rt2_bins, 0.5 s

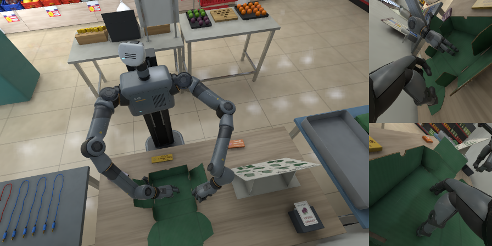R 561 -39 796, 2 3 -100, 4 100 3, 96, tips 17 -13 121, 29 107 123, 6 107 124, -13 40 67. L 664 148 914, 29 -10 -95, 5 100 -9, 18, tips 17 -22 107, 26 -68 108, 6 -44 75, -13 -40 66. Base. Camera 846 36 1975, -54 12 -83, 26 96 -4

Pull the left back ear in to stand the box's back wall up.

0 128 128 128 128 128 128 19 128 128 128 128 128 128 128 128 128 128 128 128 150 101 69 170 102 139 208 128 127 128 128 127 129 128 128 128 128 128 128 128 128 128
